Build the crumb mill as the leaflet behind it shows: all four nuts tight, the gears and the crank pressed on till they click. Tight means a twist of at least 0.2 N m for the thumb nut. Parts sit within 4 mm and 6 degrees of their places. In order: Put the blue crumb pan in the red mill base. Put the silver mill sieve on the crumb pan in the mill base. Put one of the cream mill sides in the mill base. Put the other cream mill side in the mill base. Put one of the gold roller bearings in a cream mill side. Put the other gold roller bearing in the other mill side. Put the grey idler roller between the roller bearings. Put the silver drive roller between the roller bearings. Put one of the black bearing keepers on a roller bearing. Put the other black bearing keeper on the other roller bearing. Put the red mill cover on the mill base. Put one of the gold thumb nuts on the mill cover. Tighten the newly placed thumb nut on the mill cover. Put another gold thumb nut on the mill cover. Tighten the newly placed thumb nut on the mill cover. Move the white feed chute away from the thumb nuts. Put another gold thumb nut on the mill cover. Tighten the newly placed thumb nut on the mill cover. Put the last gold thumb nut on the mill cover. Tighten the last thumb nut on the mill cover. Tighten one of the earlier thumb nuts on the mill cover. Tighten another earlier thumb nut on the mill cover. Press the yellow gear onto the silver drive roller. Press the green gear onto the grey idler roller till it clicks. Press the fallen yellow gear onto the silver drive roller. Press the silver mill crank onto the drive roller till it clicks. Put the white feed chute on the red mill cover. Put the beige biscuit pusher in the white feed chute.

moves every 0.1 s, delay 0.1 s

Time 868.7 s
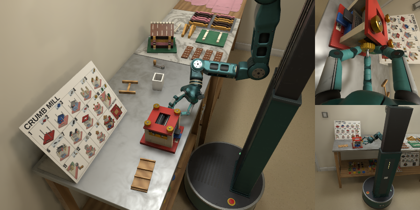C543 R519687441428540444431454556025t500474652i523513652m492505646e613648471

Ri490485494
Ri490485494
Ri490485494
Rt500506498i494493497
Rt500501500i499499500
Rt500499500i501500500
Rt500499500i501501500m498501500
Rt500498499i501501499m497502500
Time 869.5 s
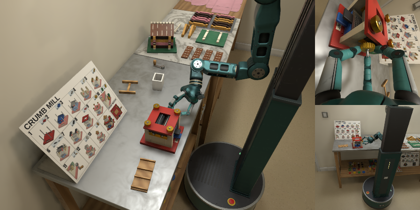C543 R519687441428540444431454556029t500472653i525514652m491505646e613648471

Rt500498500i502501500
Rt500497500i503501500m497502501
Rt500498500
Rt500499500i501500500m491505503
Rt500501500
hold
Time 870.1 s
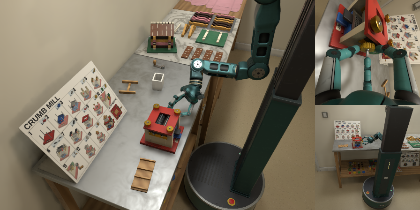C543 R519687441428540444431454556039t500470652i527515652m481511649e613648471

Rm497502501
hold
Rt500497500i502501500m495503501
Rm494504502
Rm493504502
Ri502501501m495503502
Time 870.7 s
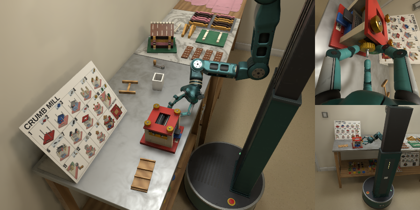C543 R519687441428540444431454556046t500467652i527516652m474515651e613648471

Ri502501501
Ri503502501
hold
Ri503502501
hold
R502500504
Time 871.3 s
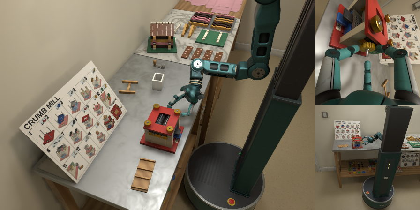C543 R519687441428540444431454556049t500467652i528516652m472516652e613648471

R505500513i504502501
R506499523500501499500t500505500i496498500m504498500
R504497531500503498500
R497495535501506497500i495497499m504498500
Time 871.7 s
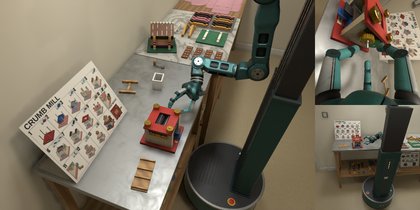C543 R521687450427541445432455558044t500471652i528516653m474515652e612648468

R488492535502509494500t500501500m501500500
R481489536503513492500t500503499i495497498m504498499
R479488537503515491500t500501500i499499500m501499500
R480488538503516491500t500501500i499499500m502499500
